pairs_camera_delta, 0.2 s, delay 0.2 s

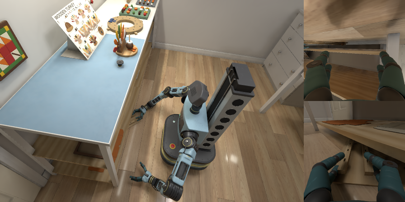R -177 167 1735, -74 61 -29, -66 -60 45, 43, tips 19 -30 131, 19 30 131, -19 50 131, -19 -45 132. L -122 569 1321, -82 -23 52, -54 61 -58, 112, tips 19 66 131, 19 -66 131, -19 -66 131, -19 66 131. Base. Camera 1468, 8 -65 -75

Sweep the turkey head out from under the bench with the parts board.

R: position x=+1 y=+8 z=-8 rotation rx=+0.2 ry=-2.3 rz=-2.5 grip=+1 thumb thumb_x=+0 thumb_y=+0 thumb_z=+0 index index_x=+0 index_y=+1 index_z=+0 middle middle_x=+0 middle_y=-58 middle_z=-16 ring ring_x=+0 ring_y=+54 ring_z=-17 | base forward=+0 left=+0 turn_left=+0.0
